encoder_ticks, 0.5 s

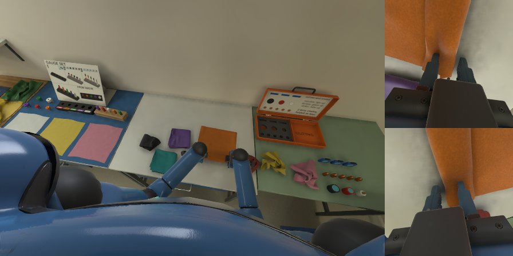R joints -9 -8 98 -2 -78 -80, 427 -167 821, 21 0 -98, 98 0 21, 32. L joints -32 0 89 -6 -80 -57, 426 25 820, 20 -1 -98, -98 0 -20, 34. Torso joints 776. Base. Head 10 58. Camera 96 12 1688, 52 9 -85, 17 -98 0
1942,1959,3160,2024,1160,1133,32,1683,2053,3062,1981,1142,1395,34,776,0,0,2048,2161,2708

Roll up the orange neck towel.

1949,1980,3142,2030,1137,1126,20,1692,2072,3042,1992,1123,1384,19,776,0,0,2048,2163,2708
